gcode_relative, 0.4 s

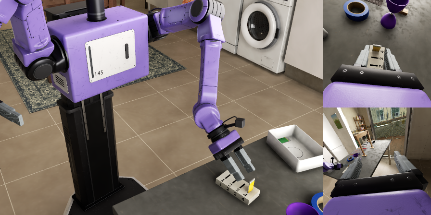R 384 -469 1151, 96 25 -7, 25 -97 -3, 94. L 659 92 877, 78 2 -63, 3 -100 0, 44. Camera 1065 -595 1585, -64 56 -53, 66 75 0

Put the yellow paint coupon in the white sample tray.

T2 G91 G1 X11.7 Y0.4 Z-14.7 A0.1 B0.0 C-0.3 S38.3
